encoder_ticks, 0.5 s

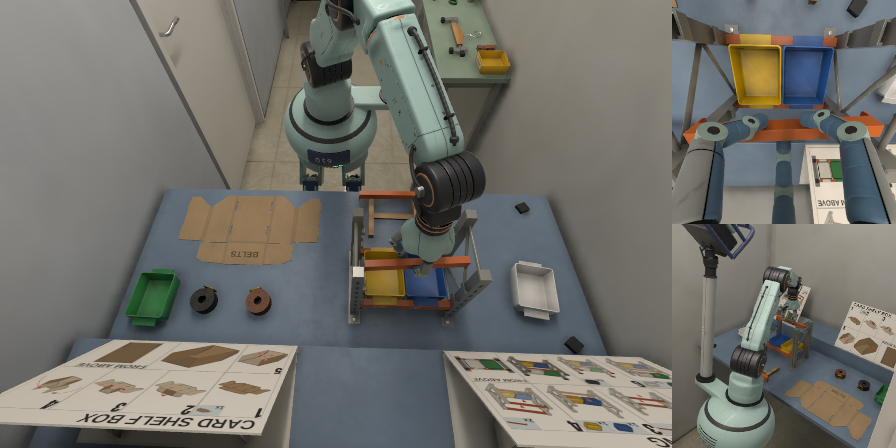R joints -22 29 77 -3 62 -39, 528 215 242, 4 3 -100, 48 88 5, 32, tips 0 -29 147, 27 13 147, -11 6 149. Torso joints 249. Base. Camera 801 68 842, -52 -4 -86, -4 100 -2
1800,2381,2928,2016,2757,1607,32,0,-29,147,27,13,147,-11,6,149,249,0,0,2048

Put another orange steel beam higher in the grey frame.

1802,2402,2886,2011,2774,1611,17,0,-28,146,24,14,146,-3,1,145,249,0,0,2048
